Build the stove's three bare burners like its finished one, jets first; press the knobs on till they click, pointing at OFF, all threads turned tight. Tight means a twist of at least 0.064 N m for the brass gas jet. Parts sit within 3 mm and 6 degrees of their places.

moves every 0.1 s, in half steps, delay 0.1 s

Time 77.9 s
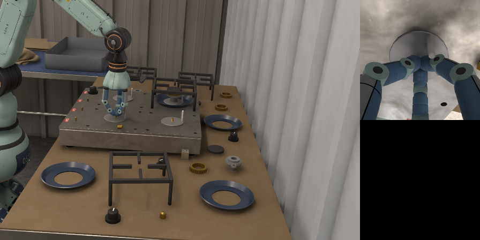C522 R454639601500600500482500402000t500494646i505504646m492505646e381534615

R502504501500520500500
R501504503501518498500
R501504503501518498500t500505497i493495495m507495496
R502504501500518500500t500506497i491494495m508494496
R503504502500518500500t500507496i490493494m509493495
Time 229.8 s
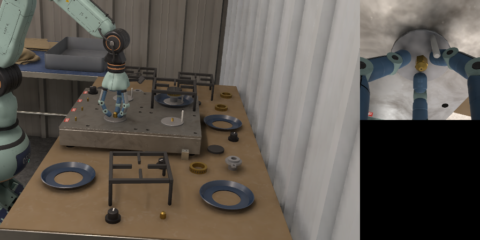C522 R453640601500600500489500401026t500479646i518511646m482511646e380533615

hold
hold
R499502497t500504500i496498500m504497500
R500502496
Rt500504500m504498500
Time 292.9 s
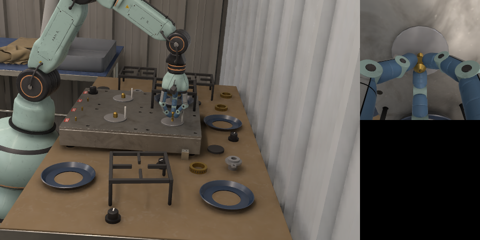C522 R504637600499600501416499555008t500488646i510506646m489506646e426538612

R500510500
R500508500
R500508500
R500508500
R500506500
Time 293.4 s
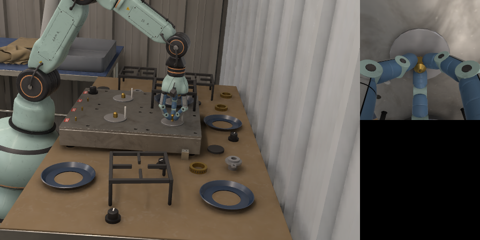C522 R504640600499600501417499555008t500488646i510506646m489506646e427538612

R500500500
hold
hold
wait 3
R501500498500538500500
R501500498500576500500
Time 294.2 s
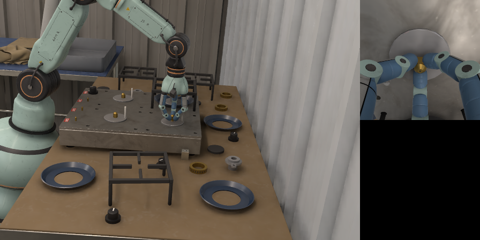C522 R504640601499600501419499558008t500488646i510506646m489507646e427538612

R499500497500590500500
R499500497500590500500
R498500499500582500500
R498500499500568500500
R498500499500542500500
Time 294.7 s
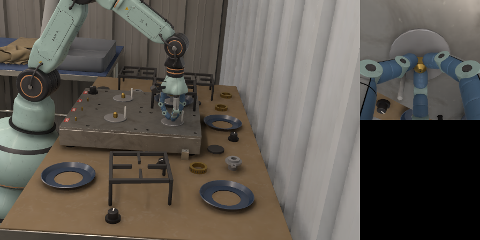C522 R503640601501600501485499599008t500488646i511506646m489507646e426538612

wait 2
R501500498
hold
Rt500496499i502501499m498501499
Ri504502500m496502500
Rt500495499
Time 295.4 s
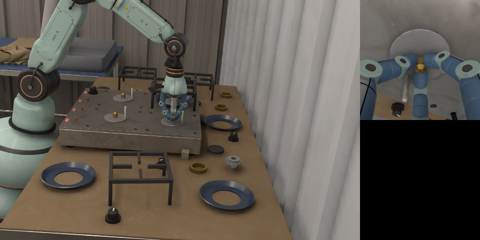C522 R503640600501600501497499600010t500488646i511507646m489507646e426538612

Rt500494500i504502499m496502499
Rt500495501i505503500m495503500
Ri506503501m494503501
Rt500499501i507504502m492504502
Ri507504502m492504502
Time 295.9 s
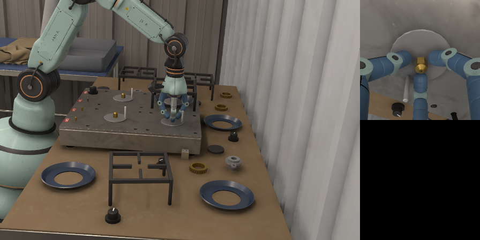C522 R503640600501600501497499600025t500480646i518510646m482511646e426538612

Ri506504502m493504502
Ri506504501m493504501
Ri506503500m494503500
Ri505503500m494503500
Ri506503500m494503500
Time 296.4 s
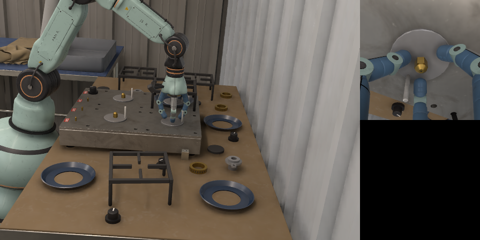C522 R503640600501600501497499600041t500480646i527516648m472517648e426538612

R499502502i506504500m493504500
R500502512499500502500i506504500m493504500
R501502519497508501500i506504500m493504500
R505502516499548502500i506503500m494504500
R506500506499588502500i506503499m494504499
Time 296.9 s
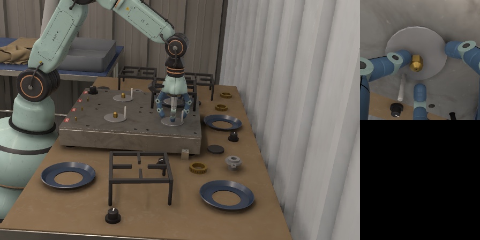C522 R504640602501600500499500600055t500479646i536521648m462522648e426538612

R507502499500606500500i506503499m494503499
R508502498500610500500t500504499i506503499m494503499
R506500497502610501500t500506499i506504499m495503499
R507500495502610501500t500508498i506504499
R507502495500610500500t500509498
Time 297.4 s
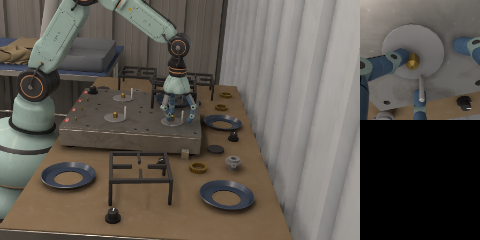C522 R505640602500600500581500558069t500477647i545526647m453527647e428539612

R507502495500610500500t500510497i502501500
R507500492500612500500t500511496
R506502490500612500500t500511495
R504502489498612499500t500511494
R504500489499610497500t500510495
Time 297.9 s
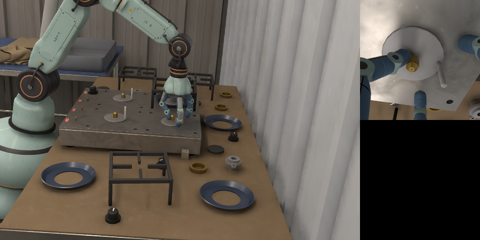C522 R506641600499600500591501458073t500479647i549528647m452528647e429540612

R503500486499610497500t500509495
R499500486500612500500
R494500485500612500500t500509496
R490498485500610500500t500509497
R488498489500610500500t500509498
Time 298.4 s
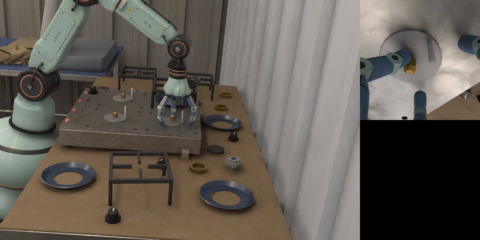C522 R505641598500600500509500400073t500479646i549528647m452528646e428539611

R486500492499604502500t500508499
R490500494499564502500
Rt500507498
R496500495500504500500t500506498
Rt500506497
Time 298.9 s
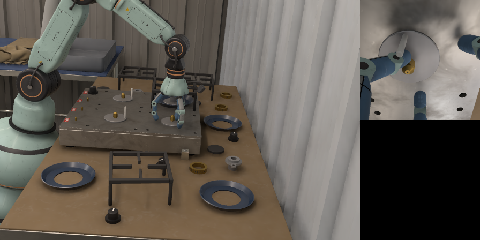C522 R504640597500600500442500418072t500479648i549528647m452528646e427538611

Rt500505496
R495502497499498502500t500504496
R497500501499490502500t500504496
R506500515500450500500t500504497
R514500528500408500500t500505499
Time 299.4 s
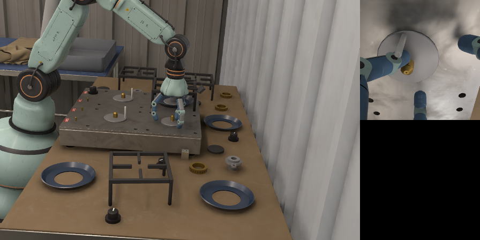C522 R504641597500600500444500417073t500479645i549528647m452528646e427538611

R507500525500390500500t500504501
R498500512500384500500t500500502
R491500504500384500500t500496502
R490500501500386500500
R492500498502386501500
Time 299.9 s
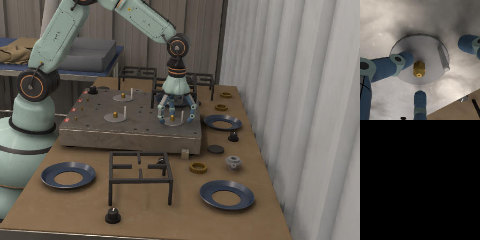C522 R504641602500600499539499408071t500482646i549528647m452528646e427539612

R491500495502386501500
R495500493500386500500
R498498492500386500500
R500500491500386500500
R502500492500388500500
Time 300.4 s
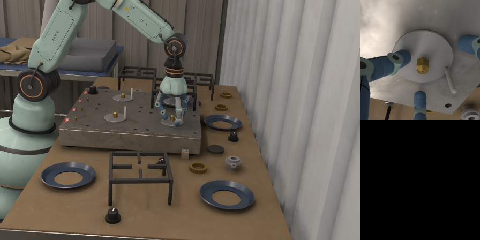C522 R503641600500600500600500492072t500479646i549528647m452528646e426538612

R506500494500384500500
R509500496500386500500
R510500499500386500500
R511500501500384500500
R509500505500386500500
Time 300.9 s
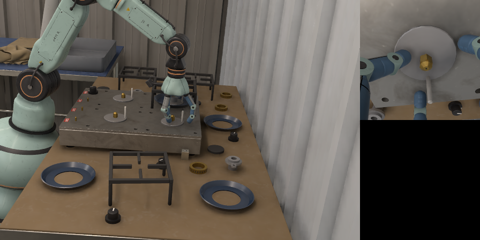C522 R504640599500600500553500585072t500479646i549528647m452528646e428539611

R507500508500386500500
R505500512501388498500
R501500514501394498500
R490500517500434500500
R479500520500484500500
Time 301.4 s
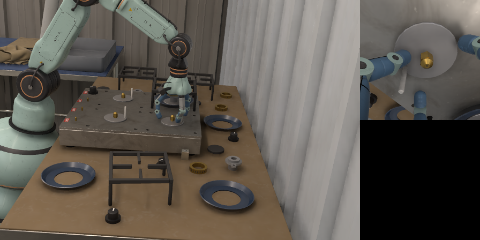C522 R506640601500600500452500588072t500479646i549528647m452528646e429539612

R489500512500546500500
R503500502500592500500
R511502497500612500500t500504499
R510500494500616500500t500505498
R507500492501618503500t500506498
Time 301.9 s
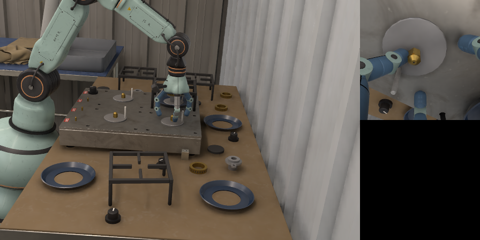C522 R505641604501600500496500600073t500477647i549528647m452528646e427539613

R505500491502618501500t500507498
R502500492500616500500t500508497
R500500496500616500500
R500500496500618500500
R502500497500616500500
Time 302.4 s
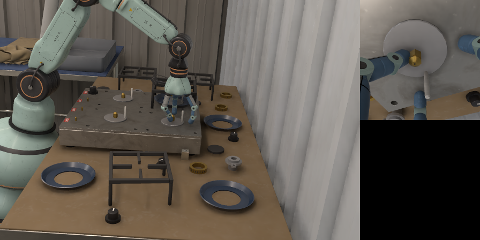C522 R506641601500600500587500549072t500479647i549528647m452528646e429539612

R502500497502616501500
R503498495500616500500
R504498493500616500500
R504500493501616498500
R504500493500616500500
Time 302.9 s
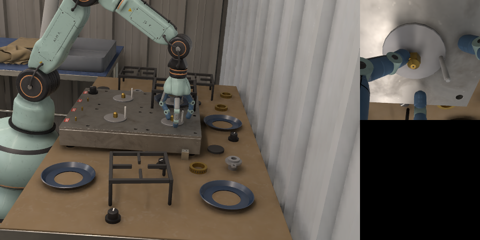C522 R505641599499600500584500446073t500478647i549528647m452528646e429539611

R500498491498618499500t500509497
R500500488498616499500t500510497
R495500488500616500500
R491500488500616500500t500510497
R490500490498610499500t500510496
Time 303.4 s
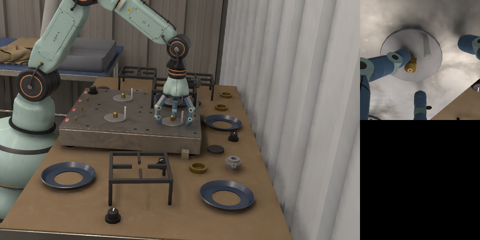C522 R505641598500600500491500400073t500479647i549528647m452528646e428539611

R491500492499568502500
R494500494499522502500
Rt500509495
Rt500508495
Rt500507496
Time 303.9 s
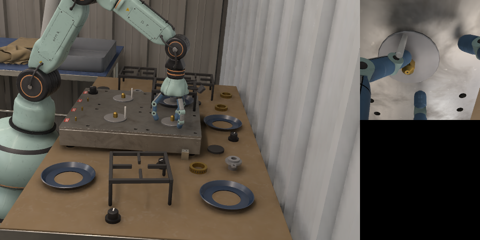C522 R504641597500600500443500418072t500480647i549528647m452528646e427538611

R497498498500494500500t500506497
R507498513500452500500t500506498
R513498526500408500500t500505499
R507500525500390500500t500502501
R497500514500386500500t500498502
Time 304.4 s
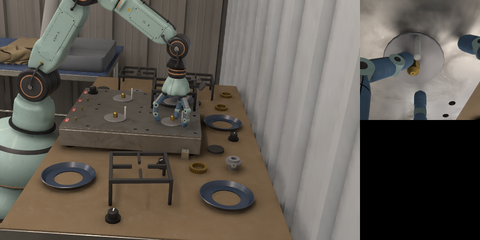C522 R505641600500600500474500403069t500484645i549528647m452528646e428539612

R493500505500386500500t500496502
R491500500502386501500t500496501
R490500497502386501500
R491500495500384500500
R494500494500384500500
